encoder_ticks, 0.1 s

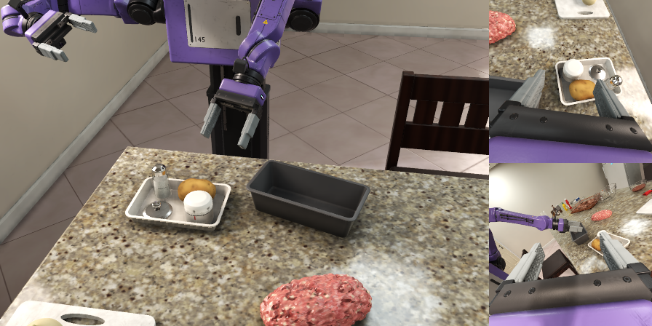R joints 153 91 37 111 5 -57 142, 492 -251 317, 36 93 -7, 85 -36 -37, 94. L joints 152 5 13 109 -9 6 174, 625 133 170, 72 -24 -65, -31 -95 1, 83. Torso joints 779. Camera 1460 358 703, -80 -17 -57, -20 98 -2
3784,3081,2464,3317,2102,1398,3669,94,3780,2099,2194,3294,1946,2111,4024,83,779

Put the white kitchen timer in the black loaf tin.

3784,3081,2465,3320,2099,1401,3670,94,3709,1976,2179,3193,2088,2058,4034,83,779
